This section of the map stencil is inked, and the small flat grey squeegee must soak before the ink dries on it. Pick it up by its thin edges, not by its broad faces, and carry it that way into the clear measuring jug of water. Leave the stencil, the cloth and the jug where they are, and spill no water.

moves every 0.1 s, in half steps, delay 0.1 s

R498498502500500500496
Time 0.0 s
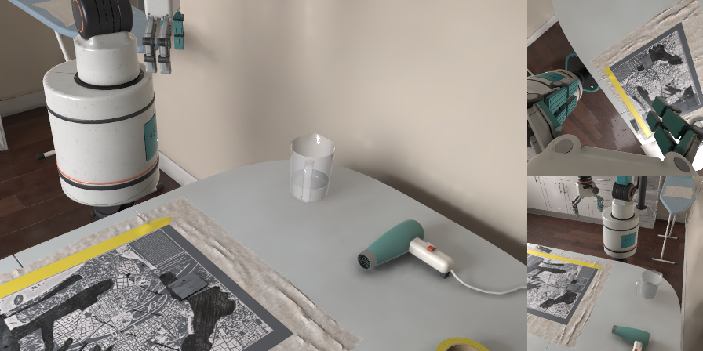C532 R457612542500600500493500400120e398515641

R499508494500498500500
R502526480500492500490
R507544467500486500500
R510558457500484500491
R513570449500482500500
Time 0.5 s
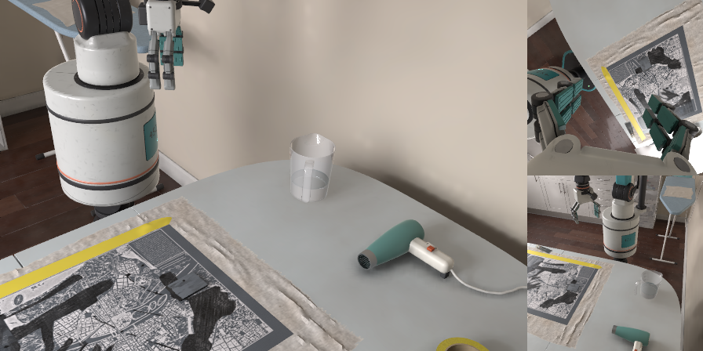C532 R459620537500600500500500400108e402514635

R513576445500478500491
R513578443498476500500
R511580445498478498491
R511580449500478498500
R513582449500478500491
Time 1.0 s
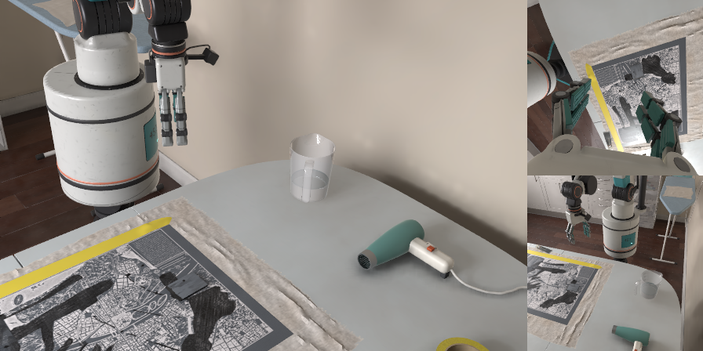C532 R463645520500600501523501403087e417519606

R513584451498478500500
R510584453498478500491
R510584455498478500500
R510586457500478500497
R510588461500478500500
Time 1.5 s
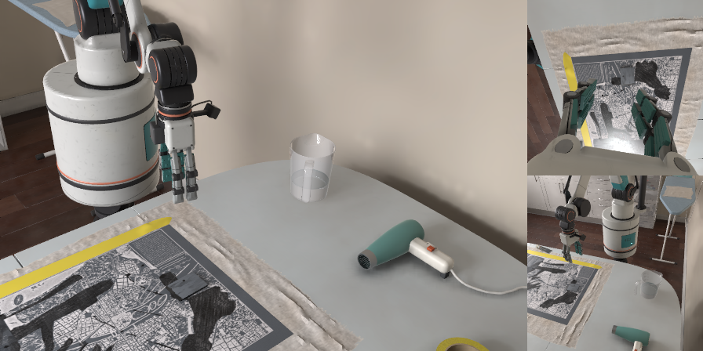C532 R466670506500600500543500410070e428531582

R507590465500478500500
R507590471498478500500
R506592474498478500500
R504588480500478500500
R501578488500482500500
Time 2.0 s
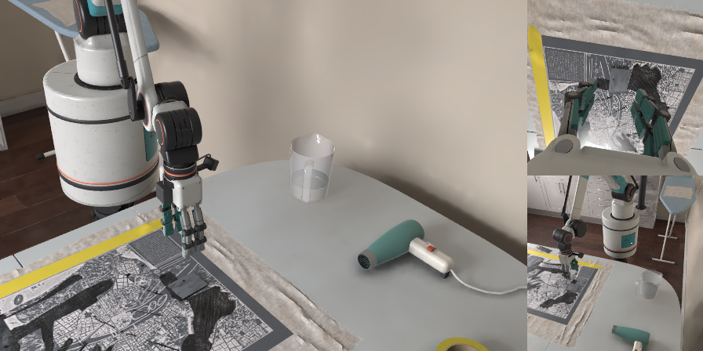C532 R468694498500600500560500420070e435546566

R501562494500486500500
R500542498500490500500
R500522500500494500500
R498508502
hold
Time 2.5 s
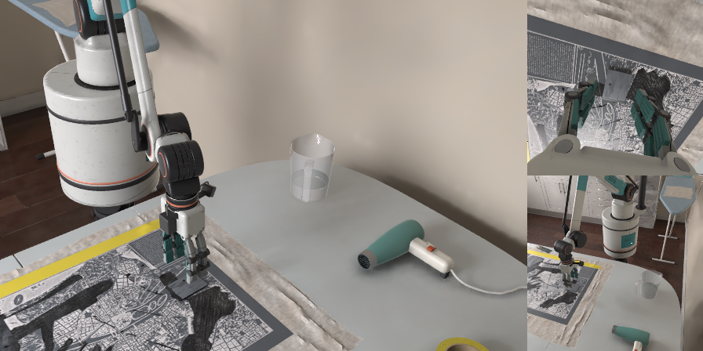C532 R469707496500600500568501427070e439557557

hold
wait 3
R498492504
hold
hold
hold
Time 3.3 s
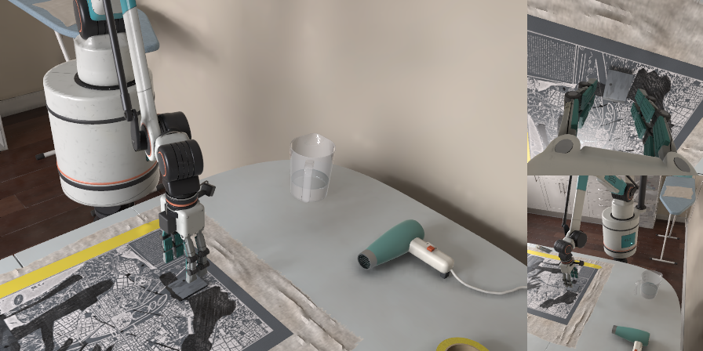C532 R469707497500600500568501427070e439557558

R500514498498498498500
R501532494
R501540494
R500538498
R500530502
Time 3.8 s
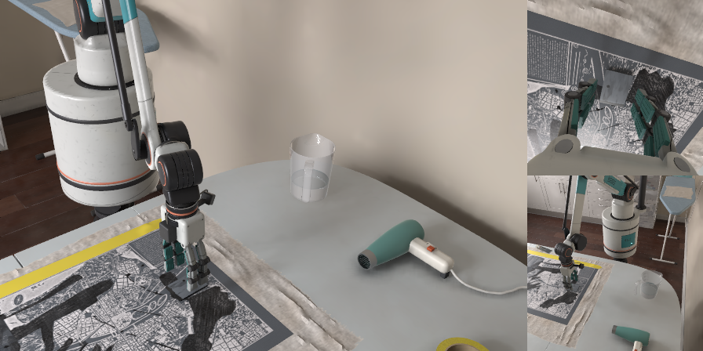C532 R469714495501600500569499427070e441564553

R498522502
R498514502
R498508502
hold
hold
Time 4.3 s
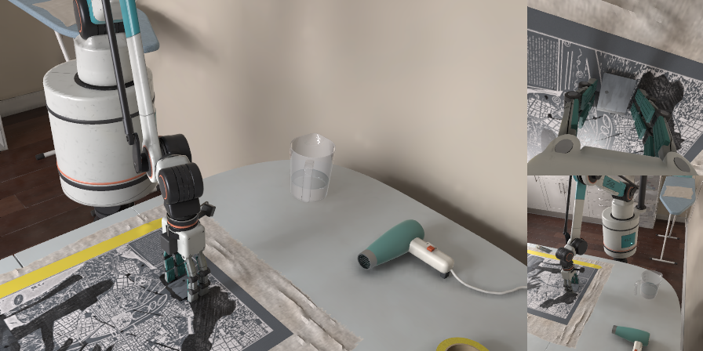C532 R469720495501600500569499427070e442567552

R500496500500500500479
hold
hold
hold
R498500502
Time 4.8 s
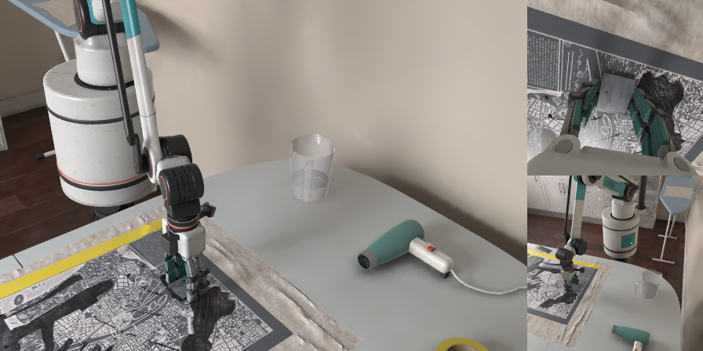C532 R469719495500600500569500427054e442567552

hold
R498500502500500500491
hold
hold
R500488502
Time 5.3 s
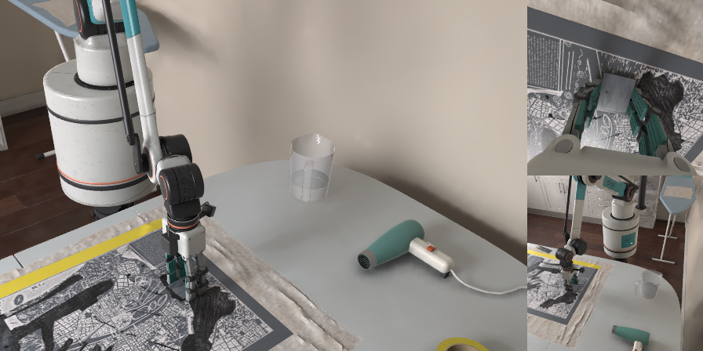C532 R469719495500600500569500427054e442567552

R500474504
R501456508
R507438515
R516426526
R525420538
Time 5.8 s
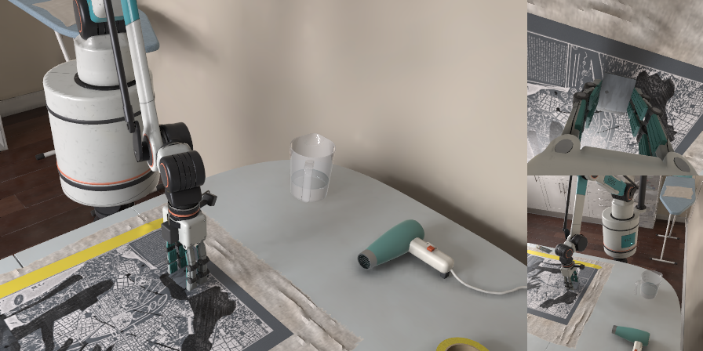C532 R470711496500600500569500427054e441560556

R535420552
R542424562
R550434569
R553442575
R557450580
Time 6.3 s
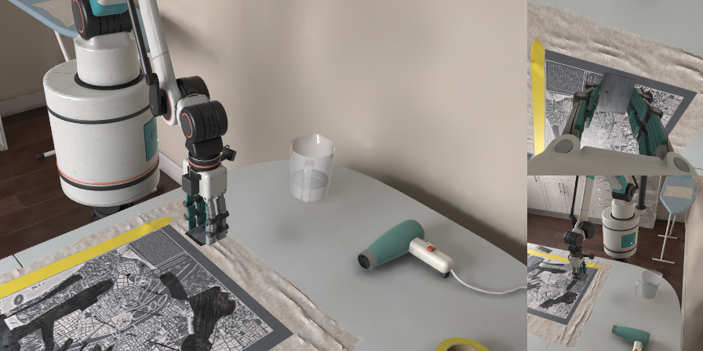C532 R481691510500600500569500427054e442544572

R556458584
R558464584
R558468584
R560472586
R560476586
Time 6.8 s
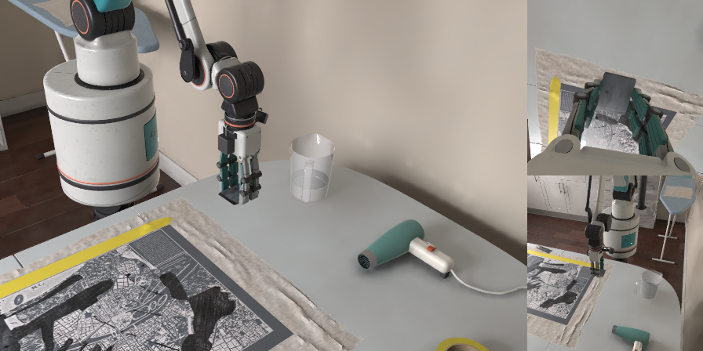C532 R497680532500600500569500427054e445535588

R560480586500498498500
R560484588
R560486588
R562488586
R562492586
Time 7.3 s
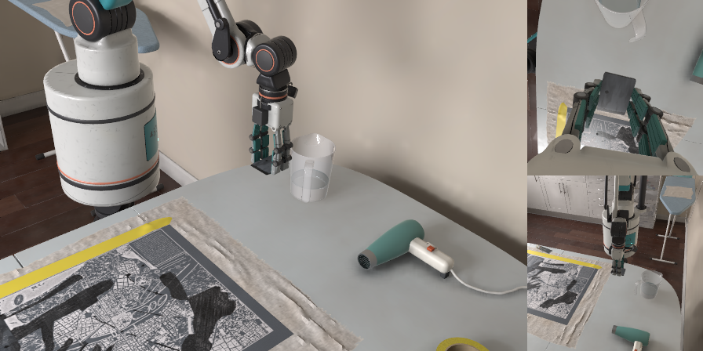C532 R515675556500600499569499428054e450532601

R562494588
R562496588
R560498586
R555502577
R546502567
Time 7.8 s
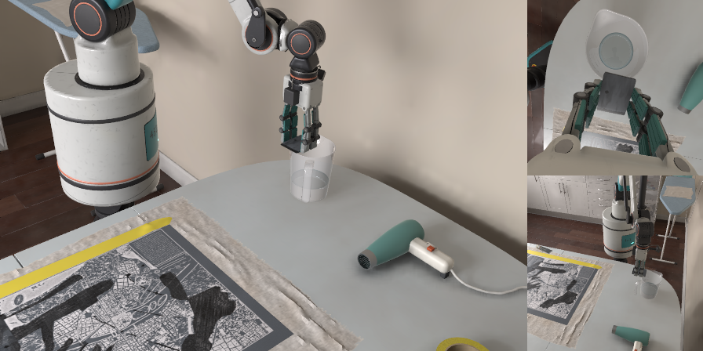C532 R533675580500600499569499428054e457533611

R534502549
R523500532
R511498515
hold
R498498500
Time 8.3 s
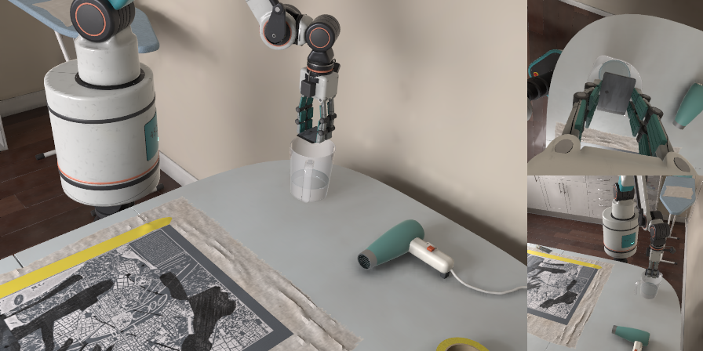C532 R542675592500600499569499428054e462535616

hold
hold
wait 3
R498498498
hold
hold
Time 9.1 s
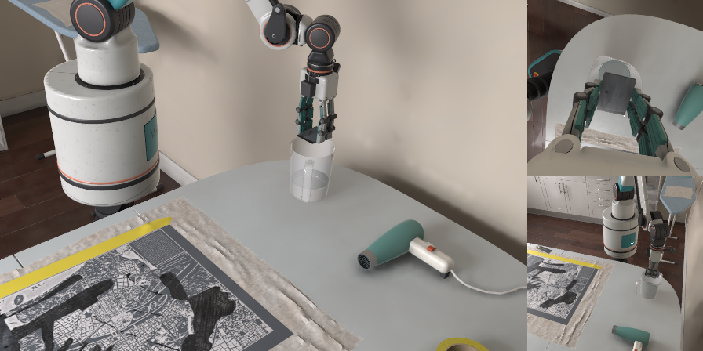C532 R542676591501600500569499428054e462535615

hold
R498516502
R498538504
R498556502
R498568502
R498572500
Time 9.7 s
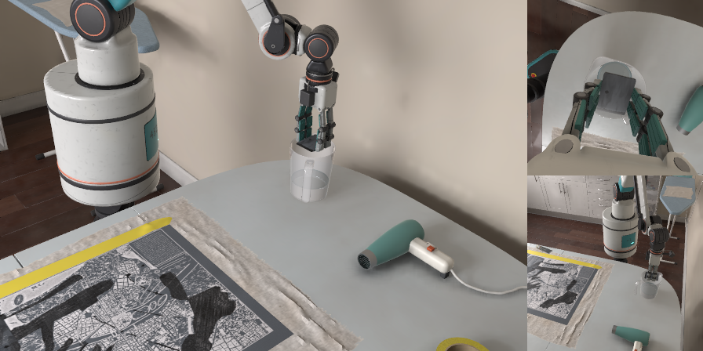C532 R541686592501600499569499428054e470541613

R498568500
R498556500
R498546500
R498534500
R498526500
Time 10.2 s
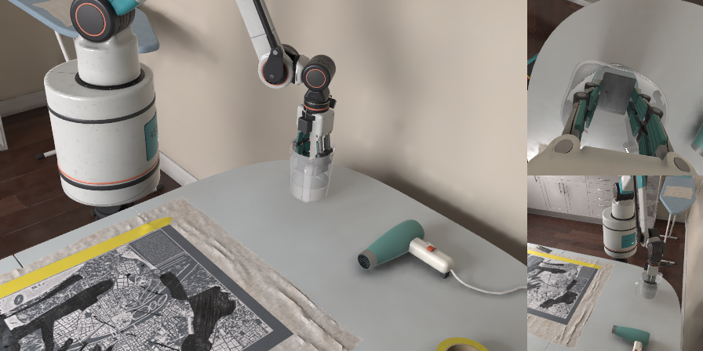C532 R541703592501600500569499428054e479552610

R498516502
R498508502
R498502500
hold
hold
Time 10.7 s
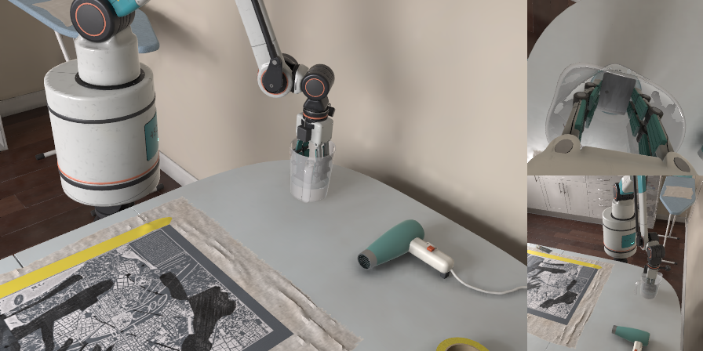C532 R541707592501600500569499428054e481554610

hold
R498496500500500500510
R498496500500500500504
hold
R500498502
R500488502
R498468500
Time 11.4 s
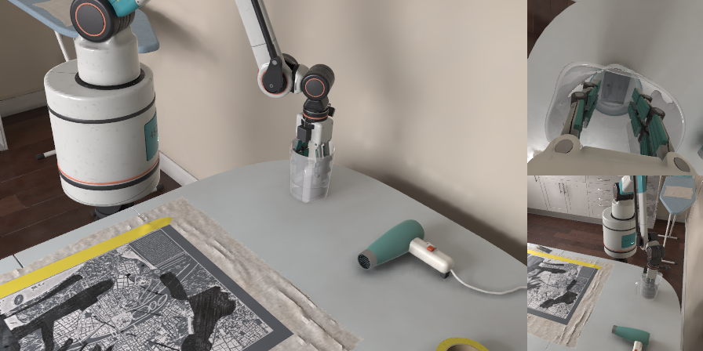C532 R541706592500600500569499428058e481554610

R496442500
R498416500
R498398502500500500504
R498390502
R498396500500500500507
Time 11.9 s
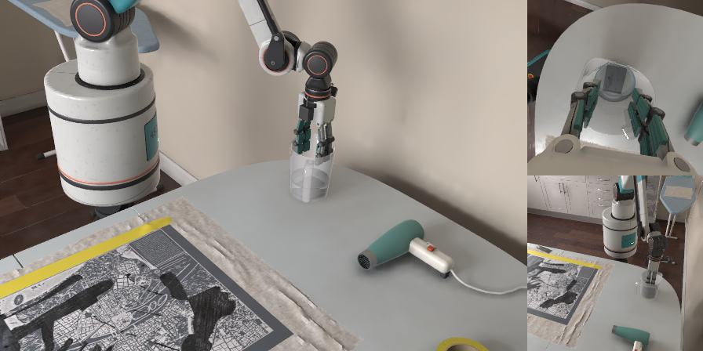C532 R541689592500600500569500428058e471542613

R498408500
R500424500500500500540
R500442500500500500540
R498464500500500498540
R498484500500500498524
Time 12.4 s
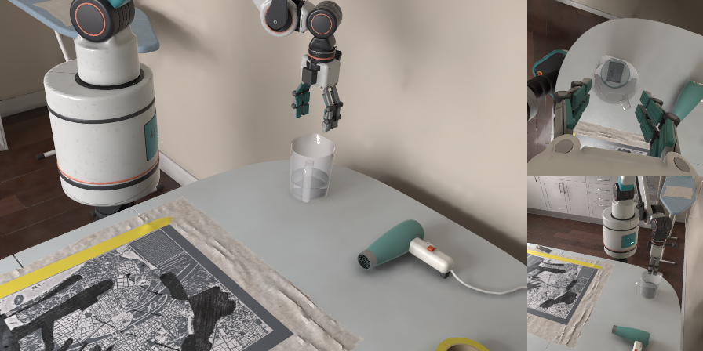C532 R541665592500600500569500428105e455530618

hold
hold
hold
hold
hold
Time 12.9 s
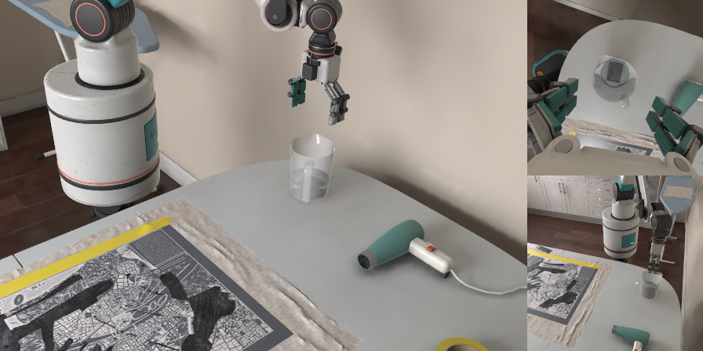C532 R541665592500600500569500428120e455530618

hold
hold
hold
hold
hold
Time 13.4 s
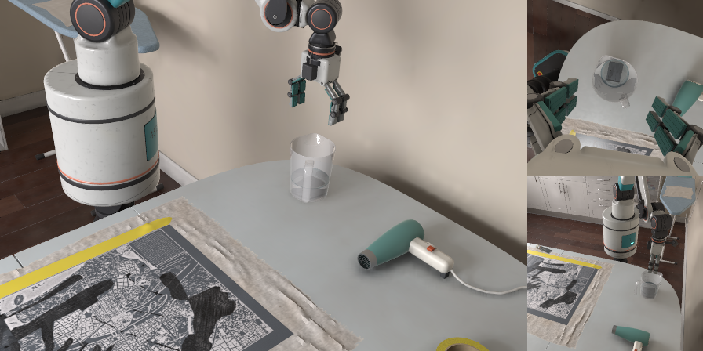C532 R541665592500600500569500428120e455530618

hold
hold
hold
hold
hold
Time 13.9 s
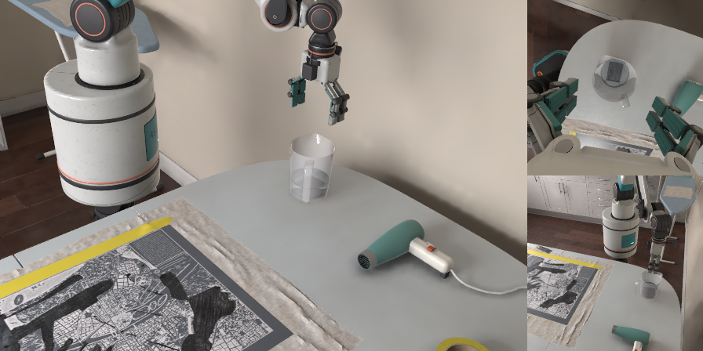C532 R541665592500600500569500428120e455530618

done
